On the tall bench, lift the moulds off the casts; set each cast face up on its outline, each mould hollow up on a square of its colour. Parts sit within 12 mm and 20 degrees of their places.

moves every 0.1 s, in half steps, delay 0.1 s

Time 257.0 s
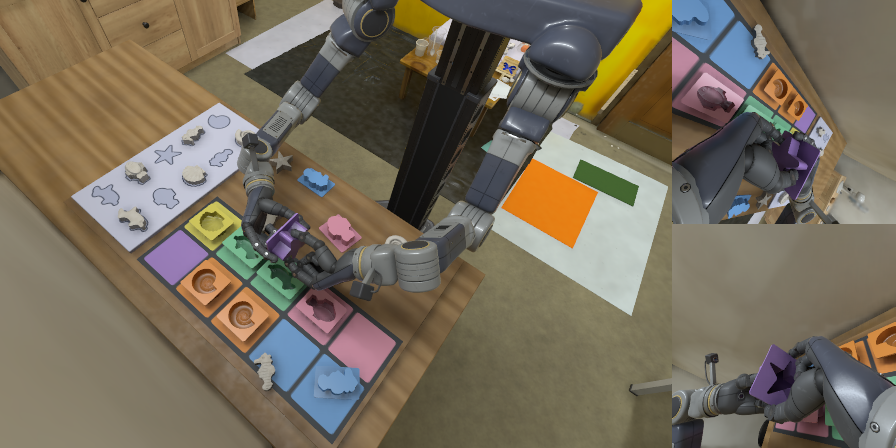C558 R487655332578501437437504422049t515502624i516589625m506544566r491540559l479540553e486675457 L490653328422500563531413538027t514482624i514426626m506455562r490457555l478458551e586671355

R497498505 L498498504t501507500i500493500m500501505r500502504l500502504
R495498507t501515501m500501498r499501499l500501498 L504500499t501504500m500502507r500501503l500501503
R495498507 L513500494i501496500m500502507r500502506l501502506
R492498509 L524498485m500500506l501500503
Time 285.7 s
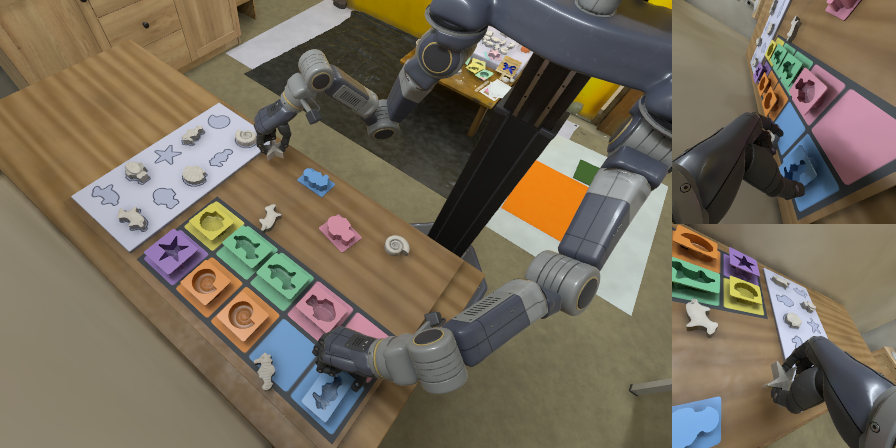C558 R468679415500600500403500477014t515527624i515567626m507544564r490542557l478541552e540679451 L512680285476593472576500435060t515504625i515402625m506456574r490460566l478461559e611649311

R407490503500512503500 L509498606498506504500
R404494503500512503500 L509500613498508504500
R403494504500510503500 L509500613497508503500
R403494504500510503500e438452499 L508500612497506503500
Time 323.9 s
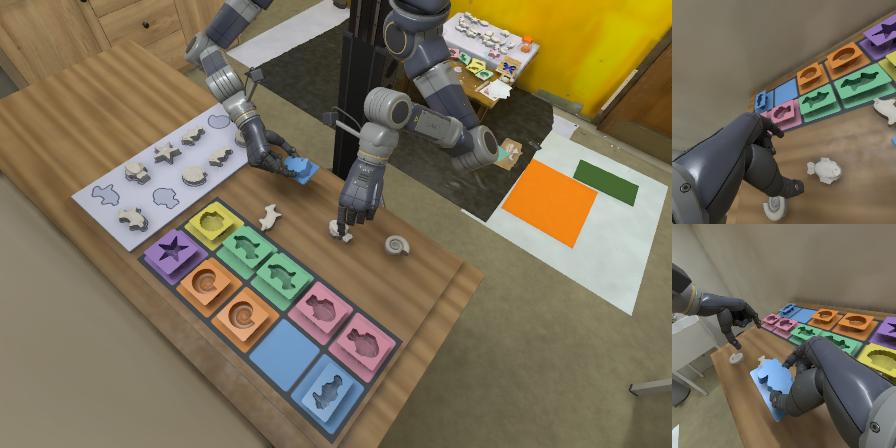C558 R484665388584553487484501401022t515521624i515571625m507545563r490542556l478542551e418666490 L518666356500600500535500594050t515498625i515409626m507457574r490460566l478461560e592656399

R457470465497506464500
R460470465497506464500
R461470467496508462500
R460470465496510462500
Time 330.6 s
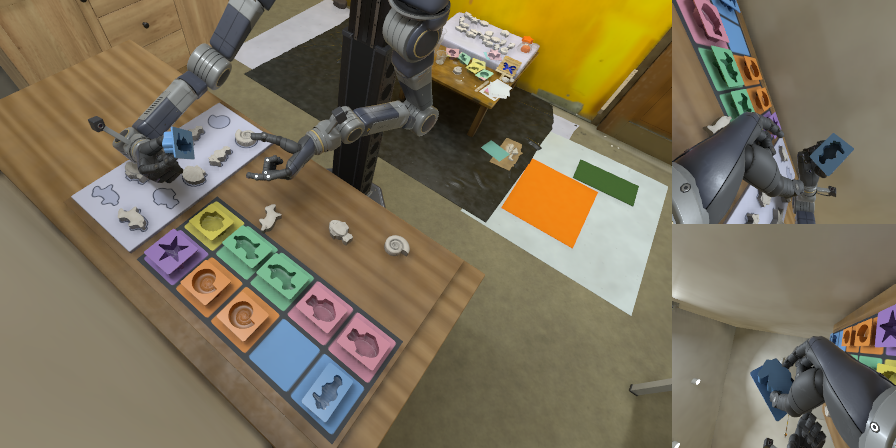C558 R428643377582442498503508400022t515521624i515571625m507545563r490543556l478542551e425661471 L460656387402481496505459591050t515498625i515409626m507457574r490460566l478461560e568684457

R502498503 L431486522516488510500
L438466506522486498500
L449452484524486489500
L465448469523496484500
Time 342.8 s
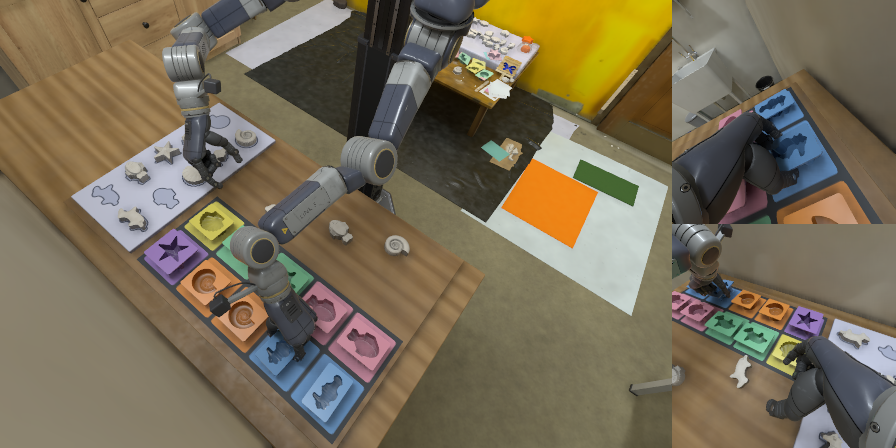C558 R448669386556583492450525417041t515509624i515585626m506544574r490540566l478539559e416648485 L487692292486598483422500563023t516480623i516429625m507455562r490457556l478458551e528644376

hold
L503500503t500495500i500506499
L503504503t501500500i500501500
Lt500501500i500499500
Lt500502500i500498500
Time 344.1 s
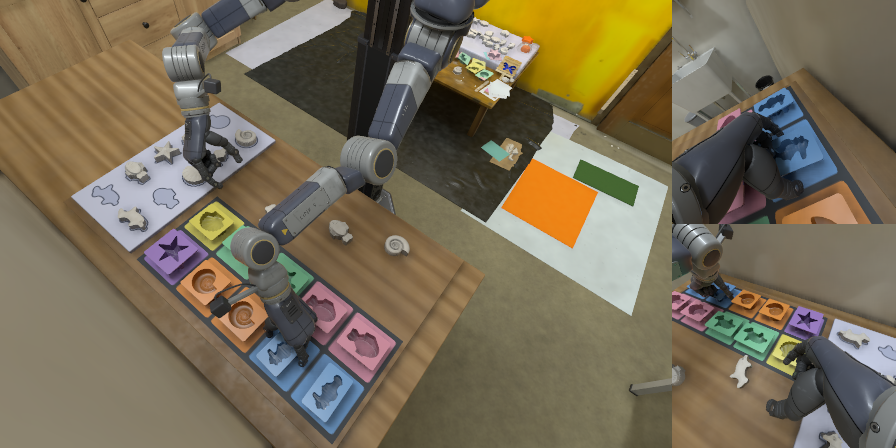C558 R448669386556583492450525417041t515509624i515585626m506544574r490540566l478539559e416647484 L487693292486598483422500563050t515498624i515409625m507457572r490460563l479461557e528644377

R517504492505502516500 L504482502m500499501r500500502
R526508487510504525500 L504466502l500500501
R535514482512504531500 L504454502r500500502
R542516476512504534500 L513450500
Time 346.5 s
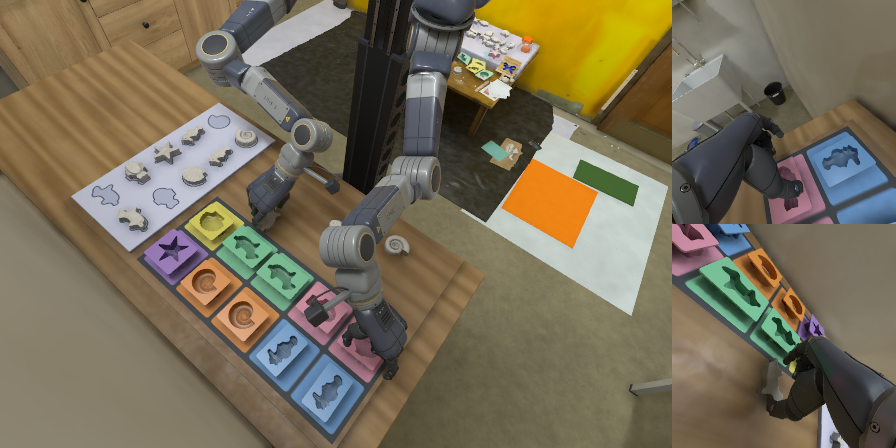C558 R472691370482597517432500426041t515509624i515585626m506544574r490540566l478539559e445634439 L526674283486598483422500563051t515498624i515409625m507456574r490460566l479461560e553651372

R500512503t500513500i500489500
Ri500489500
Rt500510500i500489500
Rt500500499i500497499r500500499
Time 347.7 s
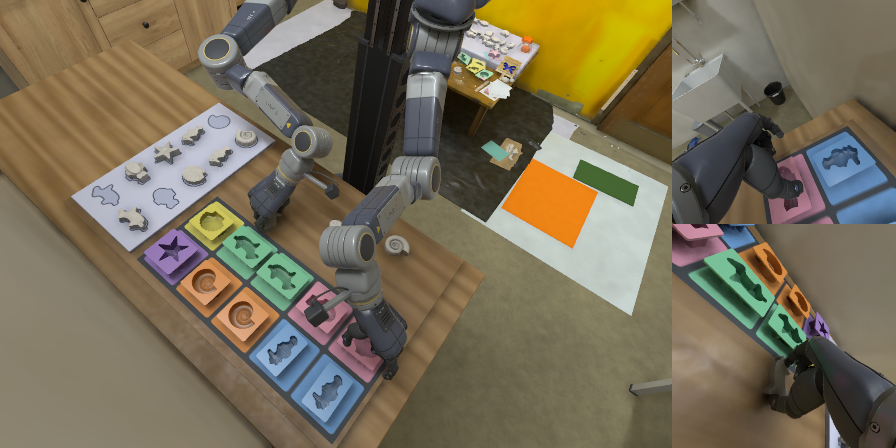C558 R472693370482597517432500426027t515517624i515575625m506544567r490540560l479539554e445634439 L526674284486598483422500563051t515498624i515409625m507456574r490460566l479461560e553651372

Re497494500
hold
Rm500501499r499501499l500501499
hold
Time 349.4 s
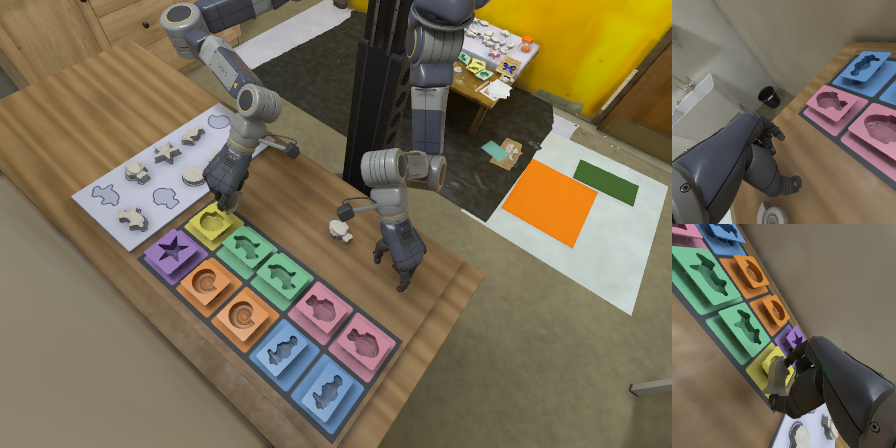C558 R444678374477597510462500407027t515517624i515575625m506545565r490542557l478541552e418626460 L542679334495600495447502585041t515492624i515415625m506456575r490460566l478462559e571681406

R400494516499470498500e456500576 L530510589508518494500
R400496516499470498500e464498573 L524508571506516495500
R399496517498468501500e471498567 L517508553503514495500
R399494517498468501500 L511504532503510495500
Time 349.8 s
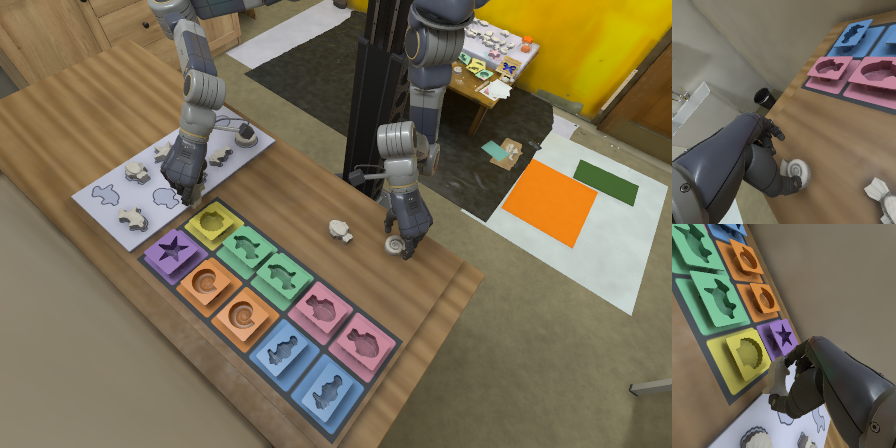C558 R422677377476597504484500401027t515517624i515575625m506545565r490542557l478541552e410625476 L548681351498600499458500591041t515492624i515415625m506456575r490460566l478462559e570686423

R400494516500468500500
R400496516500468500500 L503500503
R399496515498468501500
R400496516498468501500
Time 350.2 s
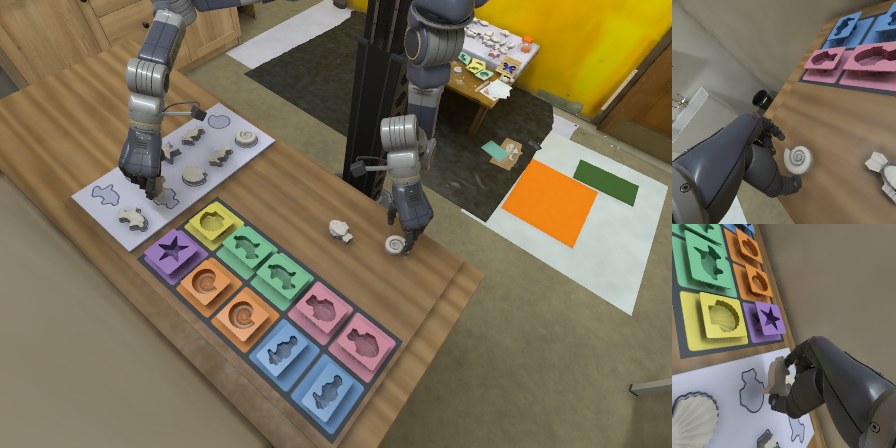C558 R400676380476597498508500400027t515517624i515575625m506545565r490542557l478541552e408627485 L549682354500600500461500592041t515492624i515415625m506456575r490460566l478462559e569686424

R400496516501468502500
R407500516501468502500
R418508512500468503500
R434518510500470503500
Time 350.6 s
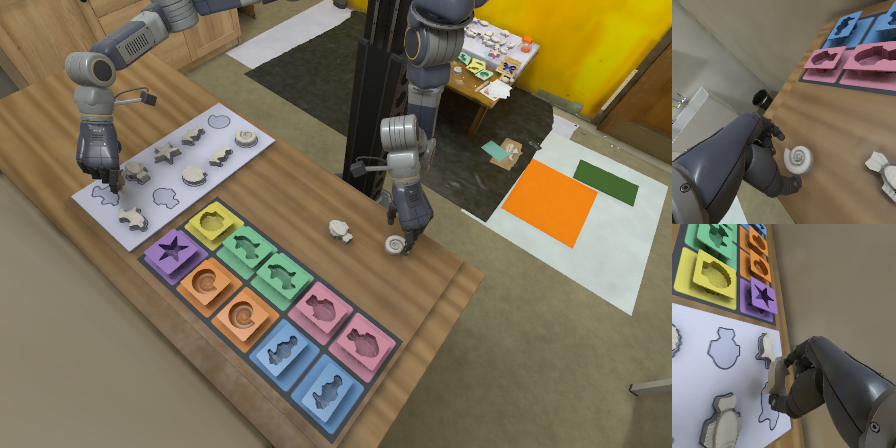C558 R378676383477597493531500405027t515517624i515575625m506545565r490542557l478541552e410629480 L549682354500600500461500592041t515492624i515415625m506456575r490460566l478462559e569686424

R451528509500476500500
R472534507500484500500
R489540506500492503500
R499538506
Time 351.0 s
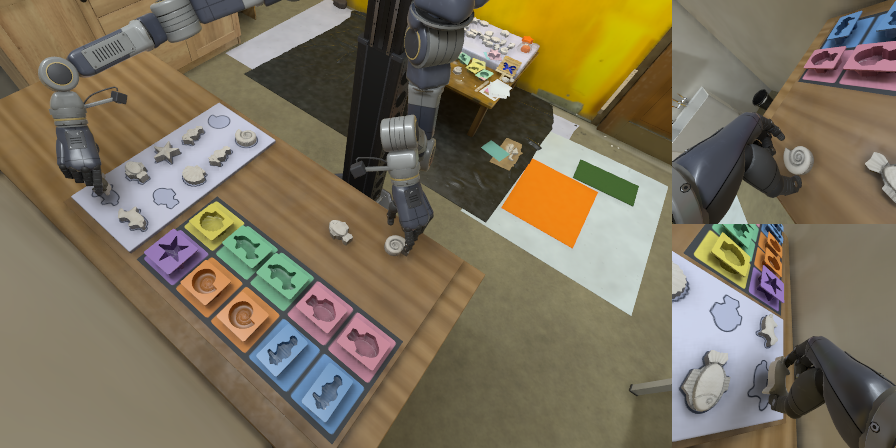C558 R369683383479597489545499411027t515517624i515575625m506545565r490542557l478541552e414630470 L549682354500600500461500592041t515492624i515415625m506456575r490460566l478462559e569686424

R501530504
R504520502
R503512500
R501504502
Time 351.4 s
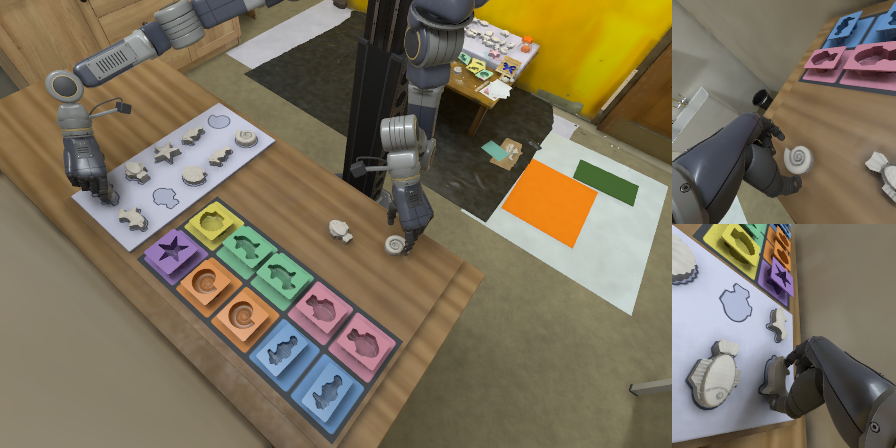C558 R369689384478597489546500411027t515517624i515575625m506545565r490542557l478541552e415632469 L549682354500600500461500592041t515492624i515415625m506456575r490460566l478462559e569686424

hold
hold
hold
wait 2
R507498502 L502502499
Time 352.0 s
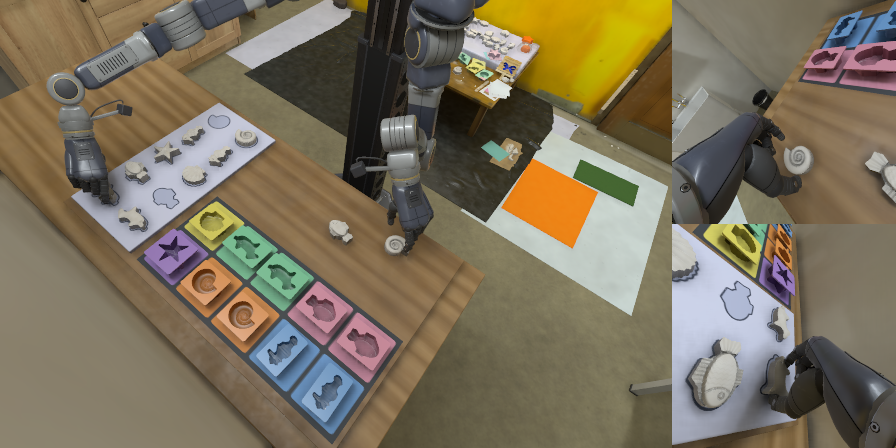C558 R369690384478597489546500411027t515517624i515575625m506545565r490542557l478541552e415632469 L549682354500600500461500592041t515492624i515415625m506456575r490460566l478462559e569686424

hold
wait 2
Rt500504500i500496500
R501500502t500501500i500499500
Rt500498500i500501500
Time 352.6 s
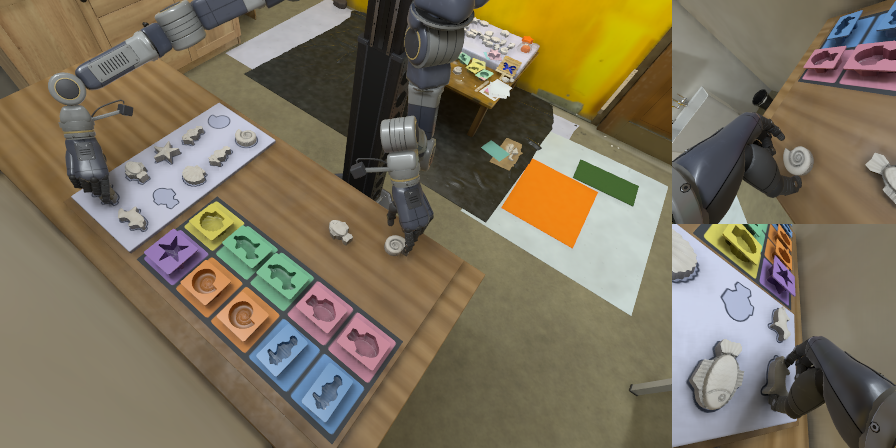C558 R369690384478597489546500411028t515517624i515576626m506545565r490542557l478541552e415632470 L549682354500600500461500592041t515492624i515415625m506456575r490460566l478462559e569686424

R504498502t500497500i500503500
Rt500496500i500504500
Rt500493500i500508500m500499502r500500502l500500502
Rm500499505l500500503
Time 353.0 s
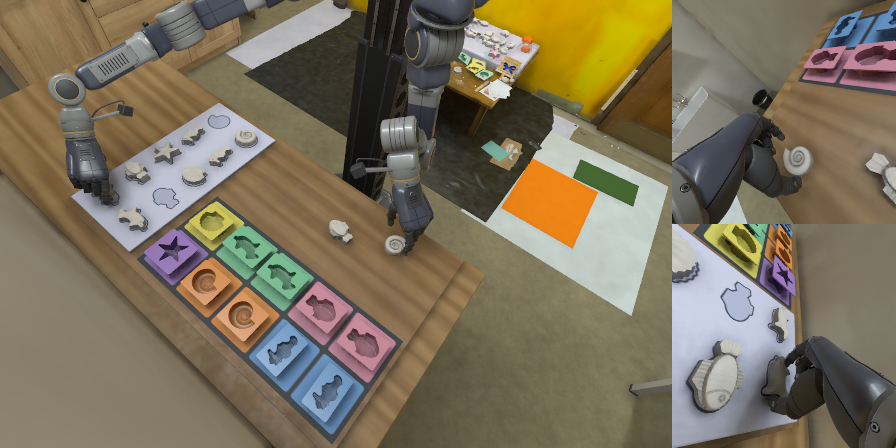C558 R369690384478597489546500411033t515513624i515579626m506545565r490542557l478541552e415632470 L549682354500600500461500592041t515492624i515415625m506456575r490460566l478462559e569686424

Rm500499507r500499506l501498505
Rm500500506l501498504 L501500502
Rm500500504r500499505l500500502 L503510503
Rr500500502l500500502 L501524504
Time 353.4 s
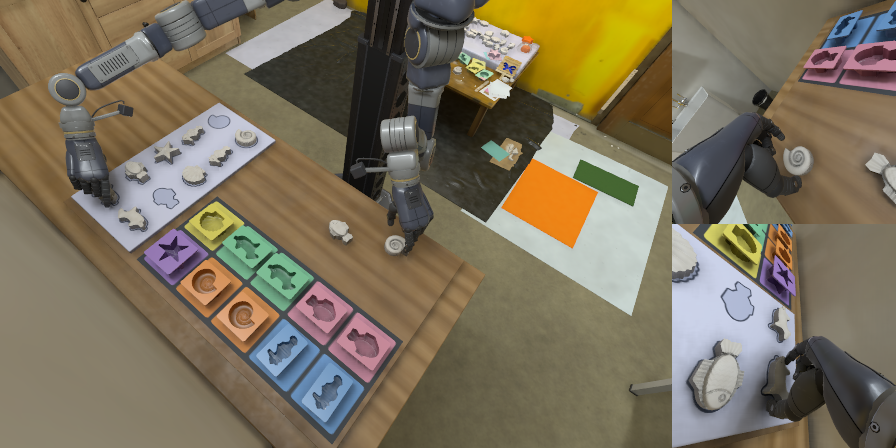C558 R369690384478597489546500411041t515508624i515585626m506543572r490541563l479539558e415632470 L549682354500600500461500592041t515492624i515415625m506456575r490460566l478462559e569686425

Rm500500502r500500502 L501534504
Rm500500501 L501538502
L501534502
L501524502t500495500i500504500
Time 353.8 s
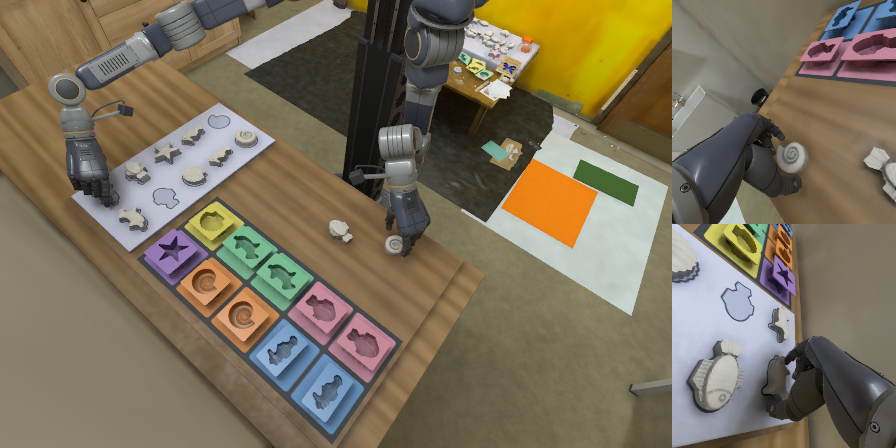C558 R369690384478597489546500411041t515508624i515585626m506543574r490541566l478539559e415632470 L549690354500600500461500592041t515492624i515415625m506456575r490460566l478462559e566687434

L503512500t500487500i500512500
L503506500
Lt500490500i500510500
Lt501500500i500503500m500500499l501499500
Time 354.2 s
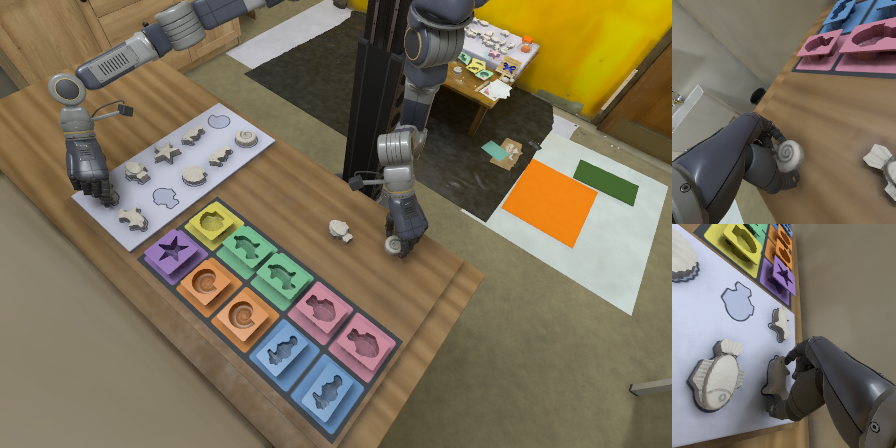C558 R369690384478597489546500411041t515508624i515585626m506543574r490541566l478539559e415632470 L549693354500600500461500592028t515482624i515423626m506456575r490460566l478462559e565687436

Lt501496499i501507499m500500497r500500497l501499498
hold
Lt500492499i501509499m500500497r500500497l501500497
Li500508499m500500497r500500497
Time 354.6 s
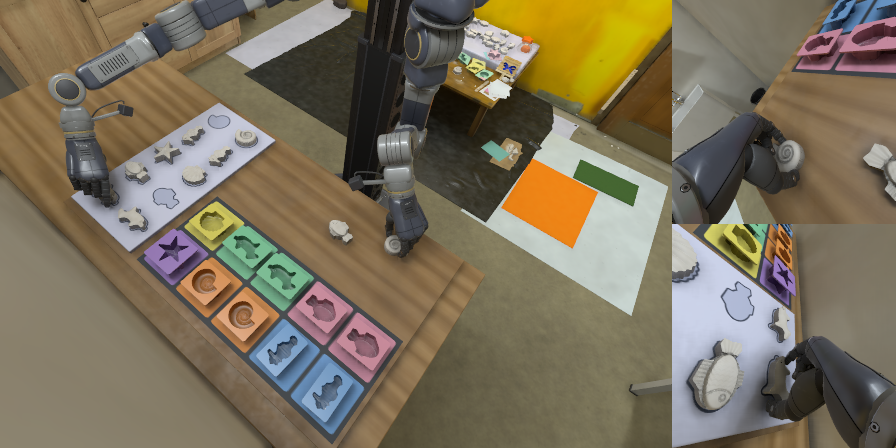C558 R369690384478597489546500411041t515508624i515585626m506543574r490541566l478539559e415632470 L549693354500600500461500592028t515483624i516425626m506456571r490460563l479461557e565687436

L501498502m500500497r500500497l500500498
R503490503 L501492502m500500497r500500497l500500498
R503480503 L501480502
R503466503e493480503 L501464502m501500497r500499498l500499498
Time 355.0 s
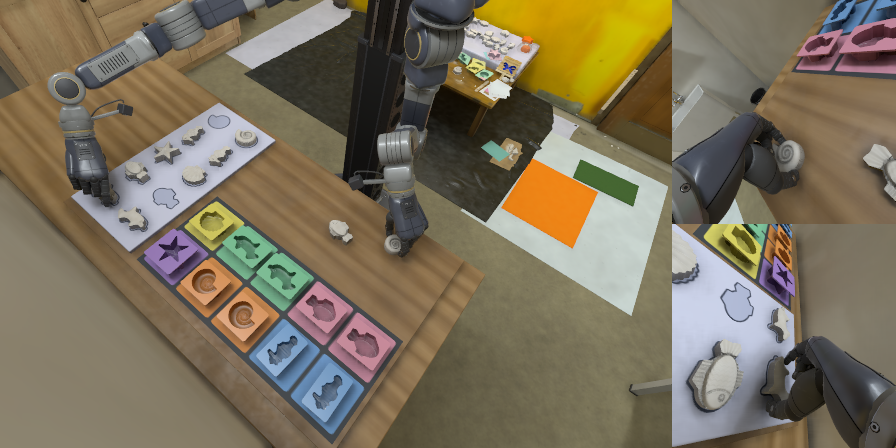C558 R369688384478597489546500411041t515508624i515585626m506543574r490541566l478539559e414632470 L549691354500600500461500592028t515483624i515425626m506456568r491460560l479461554e566687434

R503454500e491474502 L500452503e526496443
R503452500 L492450506498508501500
R503458503 L485454510500518500500m500499498r499499499l500499499
R503466503 L468462515501530502500
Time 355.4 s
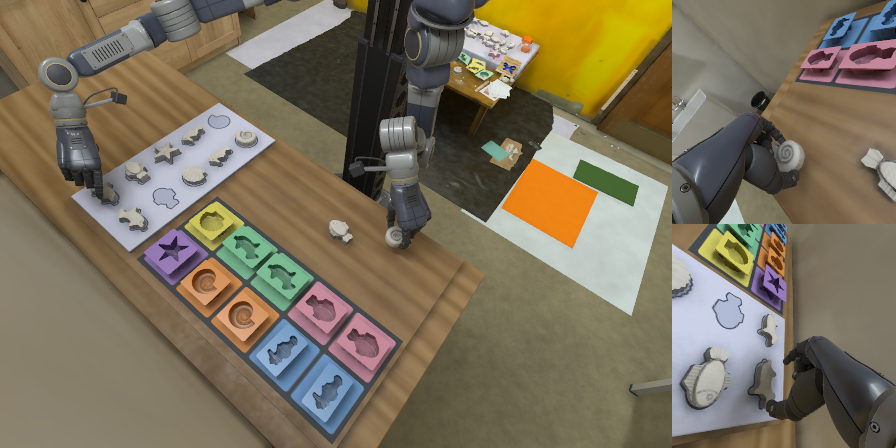C558 R369679384478597489546500411041t515508624i515585626m506543574r490541566l478539559e412627472 L547681355500600500467500594028t515483624i515425626m507456565r490459558l479459553e570686424

R503478503 L458472521501536502500
L447482527500538500500
R501496502 L440488528500538500500
L437490530500538500500
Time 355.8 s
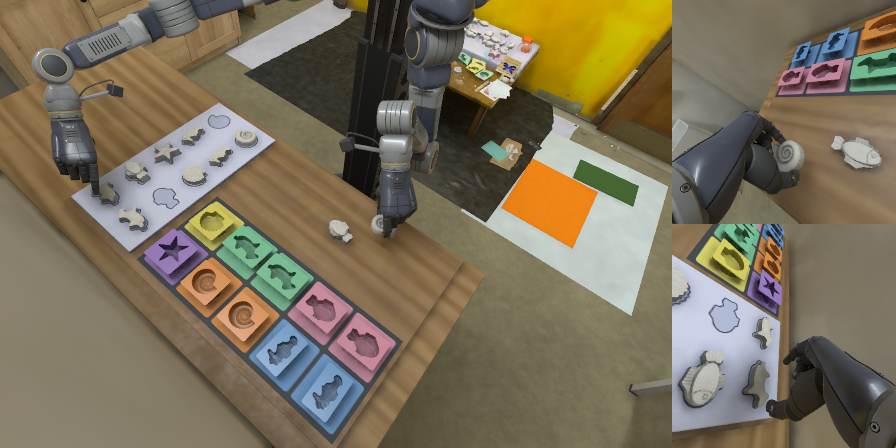C558 R369676384478597489546500411041t515508624i515585626m506543574r490541566l478539559e412626472 L535676360500600500495500600028t515483624i515425626m507455564r490458558l478459552e570685420

L438492532500536500500
L440492530501536502500e501496479
L440492530501538502500e501494476
L441492532500538500500e498494476
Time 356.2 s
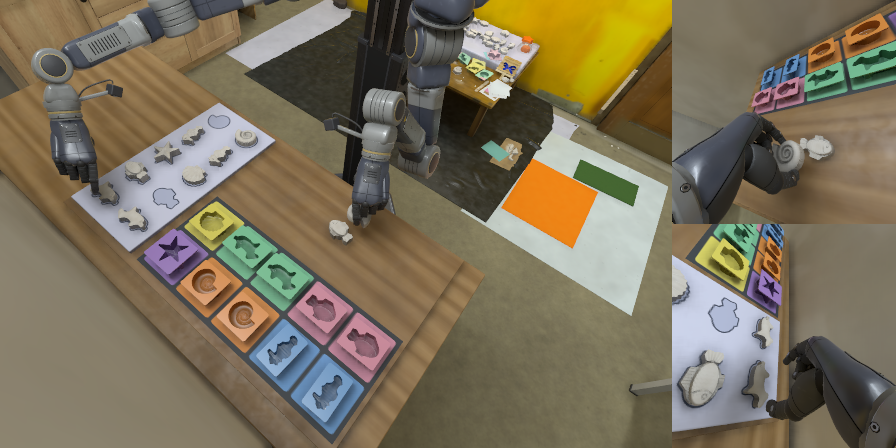C558 R369676384478597489546500411041t515508624i515585626m506543574r490541566l478539559e412626472 L522675367500600500523500597028t515483624i515425626m507455564r490458558l478459552e570684416

L441492535498538501500e494494474
L441492535500538503500
R503498503 L442494534501538502500
L442494534500536500500
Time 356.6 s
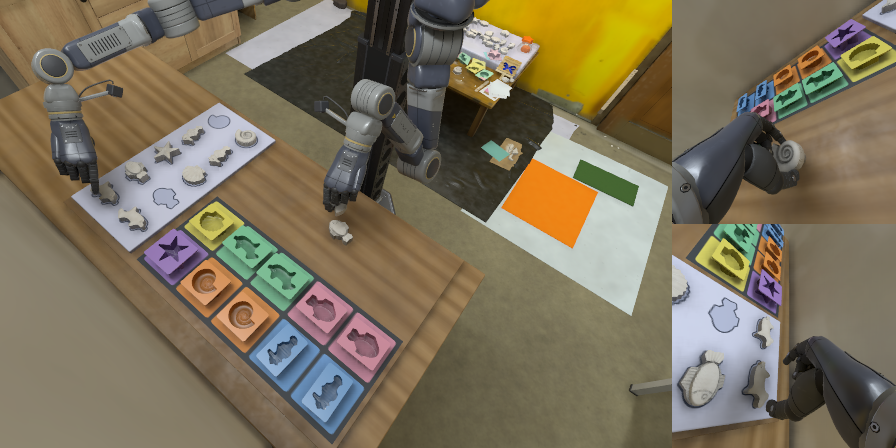C558 R369676384478597489546500411041t515508624i515585626m506543574r490541566l478539559e412626472 L508673374500600500550500587028t515483624i515425626m507455564r490458558l478459552e568683410

L444494535500536500500t499492499r500499499
L445494537501538502500
L445494537501538502500
L446494538501538502500
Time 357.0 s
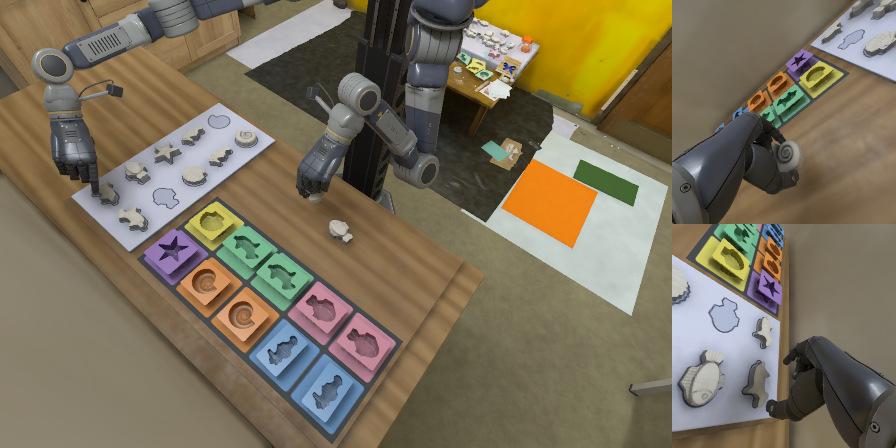C558 R369676384478597489546500411041t515508624i515585626m506543574r490541566l478539559e412626473 L495672382500600500572500569028t514483624i515425626m507455564r490458557l478459552e564680404

L447494540501538502500e483484470
L447496540500536503500e482484471
L449496541498536501500
L450496543500538500500
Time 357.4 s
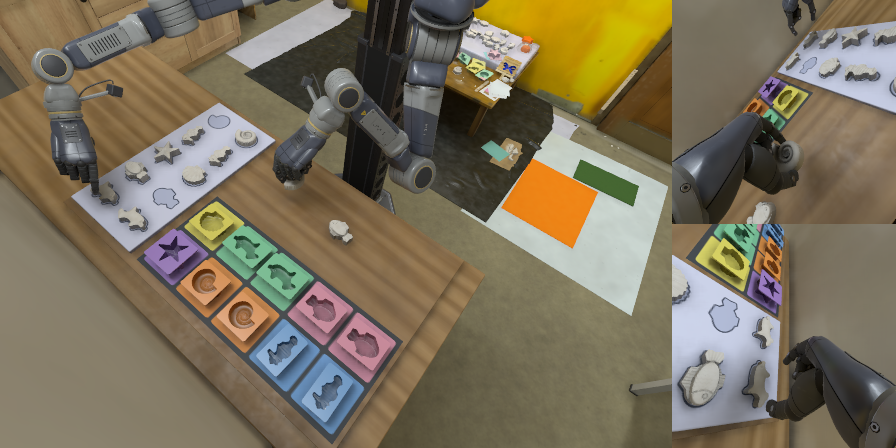C558 R369677384478597489546500411041t515508624i515585626m506543574r490541566l478539559e412626473 L484672390500600500589500547028t514483624i515425626m507455564r490458557l478459552e559677397

L450496543501538502500
L451498545501536502500
L452498546500536500500
L454498548500538500500
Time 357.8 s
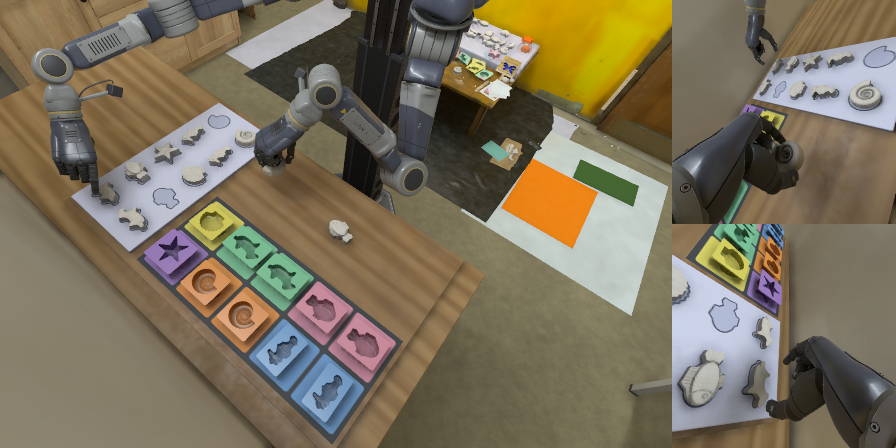C558 R369676384478597489546500411041t515508624i515585626m506543574r490541566l478539559e412626473 L472671400501600500598499520028t514483624i515425626m507455564r490458557l478459552e552673393

L454500548501538502500
L454500548500538503500
L455500549500538503500e466478484
L456500551501536502500
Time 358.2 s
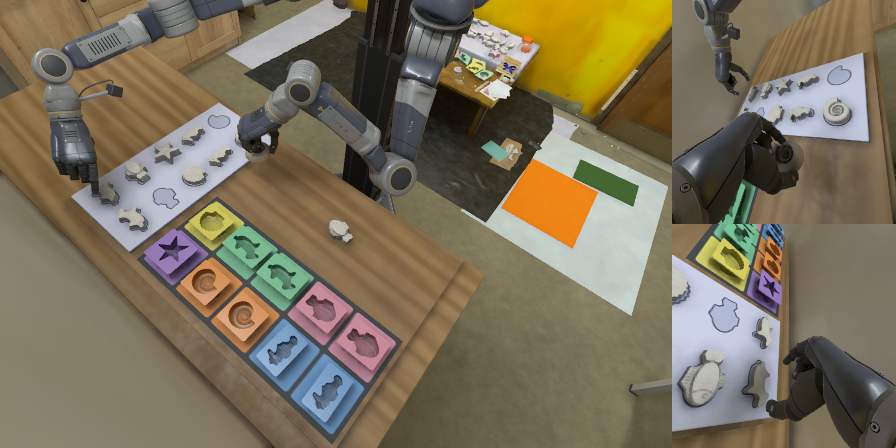C558 R369676384478597489546500411041t515508624i515585626m506543574r490541566l478539559e412626473 L461672410500600500600500491028t514483624i515425626m507455564r490458557l478459552e545669389

L459500551501536502500
L457500552501538502500
L459502554500538500500
L459502554500536500500
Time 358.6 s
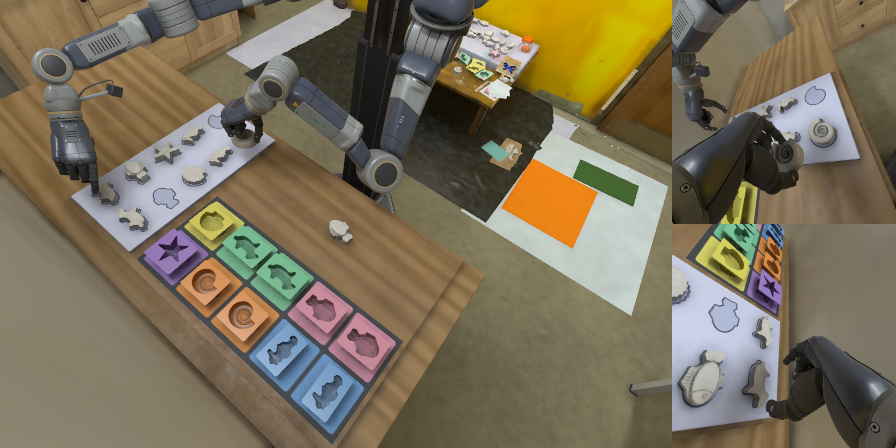C558 R369676384478597489546500411041t515508624i515585626m506543574r490541566l478539559e412626473 L452672422501600500593499463028t514483624i515425626m507455564r490458557l478459552e535664388

L461502554501536502500
L461502554501538502500
L461502554500538503500
L461502557500536503500
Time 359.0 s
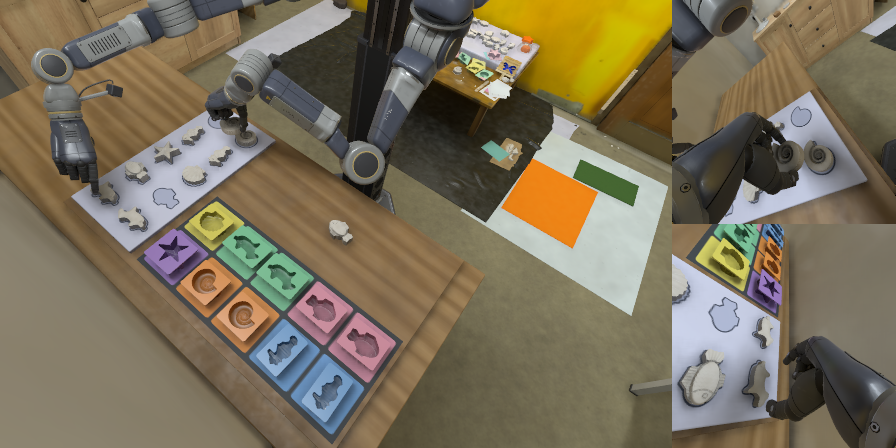C558 R369677384478597489546500411041t515508624i515585626m506543574r490541566l478539559e412626473 L442673433501600500579499438028t514483624i515425626m507455564r490458557l478459552e524659390

L461502557501536502500
L463504556500538500500
L464506554500538500500
L467510552501536502500t501493499
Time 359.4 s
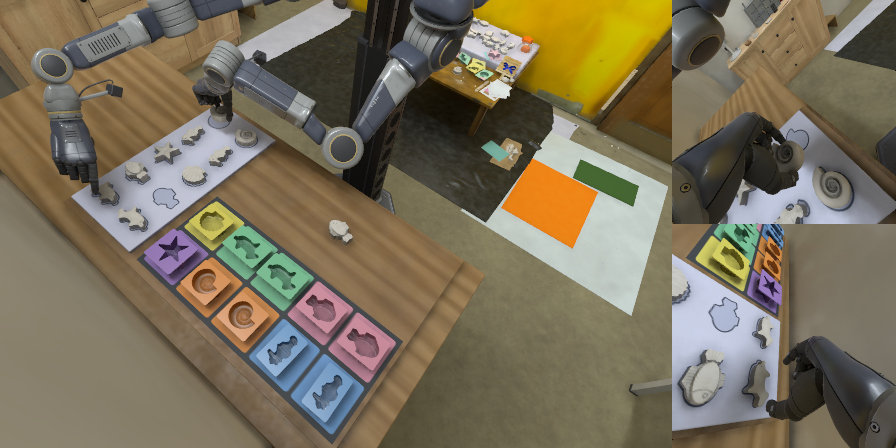C558 R369677384478597489546500411041t515508624i515585626m506543574r490541566l478539559e412626473 L433674446501600500558499419028t514483624i515425626m507455564r490458557l478459552e511652396

L472518545501536502500
L479528532501530502500
L486534521500524503500e481488521
L496540511
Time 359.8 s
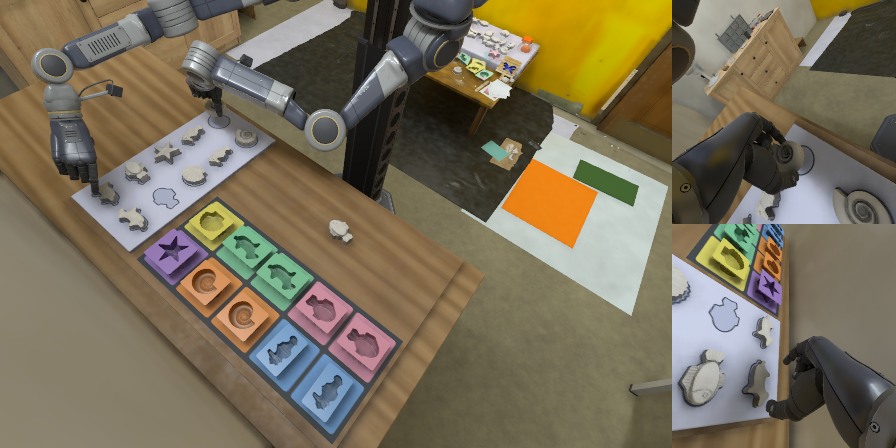C558 R369676384478597489546500411041t515508624i515585626m506543574r490541566l478539559e412626473 L428680454500600500538500407028t514483624i515425626m507455564r490458557l478459552e504649403

L503540503500504500500
L506534501
L503524500
L503516500
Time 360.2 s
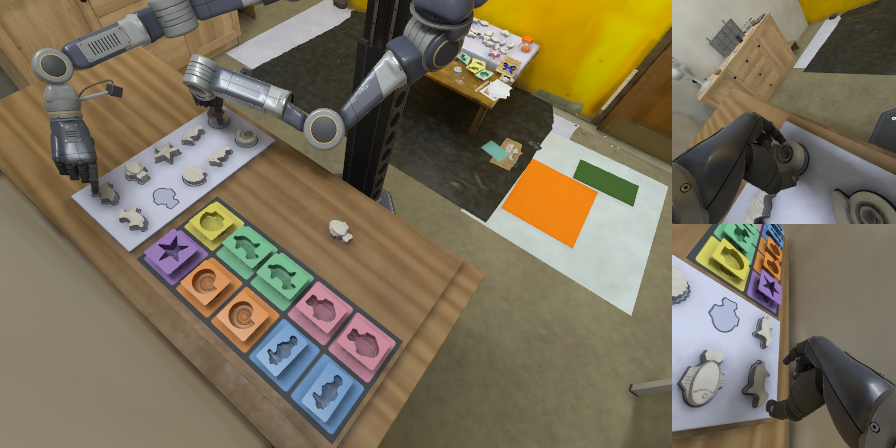C558 R369677384478597489546500411041t515508624i515585626m506543574r490541566l478539559e412626473 L428688454501600500536500407028t514483624i515425626m507455564r490458557l478459552e505651404

L503510500
hold
hold
hold
